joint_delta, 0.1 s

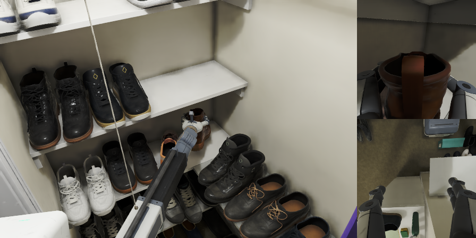R joints 20 113 269 0 -114 -110, 645 -386 315, 0 0 -100, 0 100 0, 126, tips 0 -75 146, 12 74 147, -12 74 147. L joints 43 90 223 -35 -15 126, 671 795 235, 61 76 -21, 78 -62 0, 73, tips 0 44 145, 12 -46 147, -12 -47 146. Torso joints 602. Camera 138 -193 1060, 32 74 -59, 89 -44 -6

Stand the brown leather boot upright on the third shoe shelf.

L501500500495503506485t500467492i500527496m500528496
